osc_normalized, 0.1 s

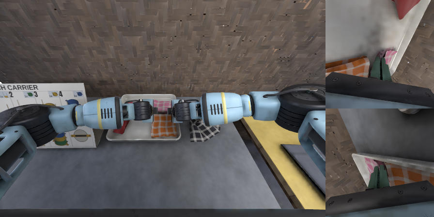R 628 -58 843, 68 12 -72, -73 0 -69, 3. L 630 61 844, 69 -11 -72, 72 1 69, 2. Base. Head 0 46. Camera 197 0 1306, 70 0 -72, 0 -100 0

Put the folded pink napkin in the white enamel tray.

[-0.006, 0.000, 0.001, -0.004, -0.006, -0.003, 1.00, -0.008, 0.000, 0.001, 0.000, 0.000, 0.000, 0.99, 0.000, 0.000, 0.000, 0.000, 0.000]
